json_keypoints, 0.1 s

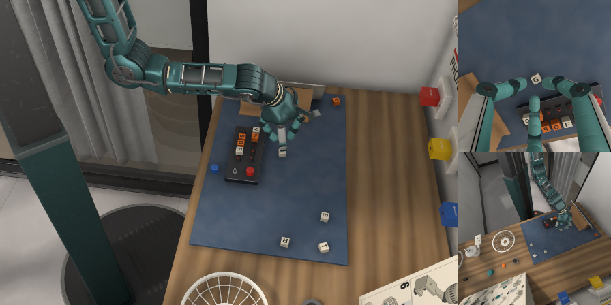R 415 -228 68, 13 -8 -99, -99 5 -13, 29, tips 0 -23 152, 20 11 152, -19 11 153. Base. Camera -122 -846 932, 34 57 -75, 85 -53 -1
{"arm": {"points": [400.0, -218.0, 187.0, 439.3, -229.1, 71.5, 390.8, -226.8, 65.2], "thumb": [0.0, -22.9, 152.3], "index": [19.8, 11.4, 152.3], "middle": [-19.5, 11.2, 152.8]}, "base": [0.0, 0.0, 0.000]}

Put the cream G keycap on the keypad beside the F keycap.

{"arm": {"points": [416.3, -228.9, 175.1, 441.5, -231.4, 55.3, 392.7, -228.3, 54.9], "thumb": [0.0, -23.0, 152.3], "index": [20.0, 11.4, 152.3], "middle": [-19.6, 11.2, 152.8]}}
